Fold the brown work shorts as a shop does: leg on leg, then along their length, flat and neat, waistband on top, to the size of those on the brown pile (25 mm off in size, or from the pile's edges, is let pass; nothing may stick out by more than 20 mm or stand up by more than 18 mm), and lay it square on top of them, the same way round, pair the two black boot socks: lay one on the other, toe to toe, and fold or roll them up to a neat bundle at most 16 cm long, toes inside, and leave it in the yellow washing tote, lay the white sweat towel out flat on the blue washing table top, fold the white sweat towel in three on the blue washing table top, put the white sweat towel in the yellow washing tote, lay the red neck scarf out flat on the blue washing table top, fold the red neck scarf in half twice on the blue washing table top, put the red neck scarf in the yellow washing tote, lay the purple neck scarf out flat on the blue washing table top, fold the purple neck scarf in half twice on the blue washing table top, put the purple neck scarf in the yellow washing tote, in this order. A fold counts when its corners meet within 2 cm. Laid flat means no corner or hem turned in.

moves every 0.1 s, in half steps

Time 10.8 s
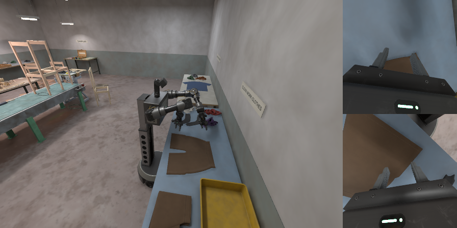C531 R525764607493600498440497580059e543652564 L609762608528596502558485420059e574661657

R489536520496538503497e517562503 L505536457509536494497e493532455
R489536518498538502500e513558506 L505536455509536494500e493540459
R488536516498538502497e510550511 L505538453511536494497e492552465
R491536518498536502500e509556507 L505538453511536492500e493560469
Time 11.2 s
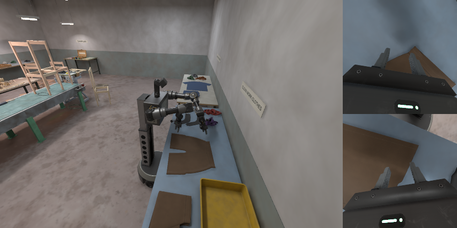C531 R523771611490599499464498593053e546664565 L611770599533595501534489407053e573669648

R489536520496538503497e508566501 L505540453509536493497e495558468
R489536518496538503500e507562503 L505540455509536494500e489558471
R489536518498536502500e504560501 L505540455509534494500e484550466
R491532518498532502500e502550502 L506536459509532494500e482546466
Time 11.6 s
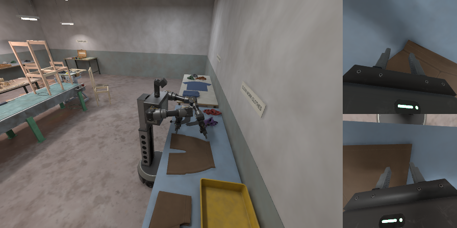C531 R521779615487599500490499600050e547677566 L612778589536593499510495401050e570681641

R490528514498528502496 L504530463507528495496e485542470
R492522511498522502500 L503524469505522495500e486534478
R494518511500518500500e500532500 L502520477503518495500e489526483
R497512509500512500500e499526496 L500514486504512497500e492520489
